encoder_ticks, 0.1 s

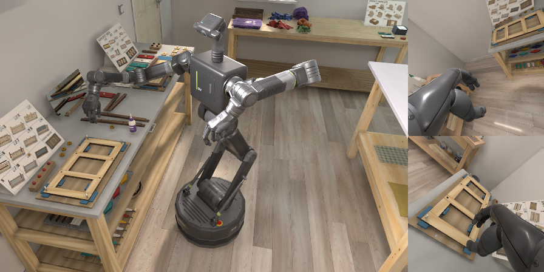R joints 55 45 -32 78 74 -79 -27, 565 -319 172, 1 -1 -100, 74 67 0, 38, tips 15 20 124, 23 73 125, 7 73 125, -10 40 66, -21 39 59. L joints 27 128 -19 118 -49 49 172, 333 395 361, 0 -1 -100, -95 30 0, 46, tips 15 -16 124, 24 -77 125, 6 -77 125, -10 -40 66, -22 -39 60. Torso joints 384. Base. Camera 967 1093 1119, -50 -61 -62, -78 63 1
2672,2559,1689,2931,2887,1146,1739,38,15,20,124,23,73,125,7,73,125,-10,40,66,-21,39,59,2357,3504,1834,3393,1486,2603,4006,46,15,-16,124,24,-77,125,6,-77,125,-10,-40,66,-22,-39,60,384,0,0,2048

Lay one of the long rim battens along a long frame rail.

2617,2639,1736,2979,2948,1132,1712,38,15,20,124,23,73,125,7,73,125,-10,40,66,-21,39,59,2356,3504,1834,3393,1486,2603,4006,46,15,-16,124,24,-76,125,6,-77,125,-10,-40,66,-21,-39,59,384,0,0,2048
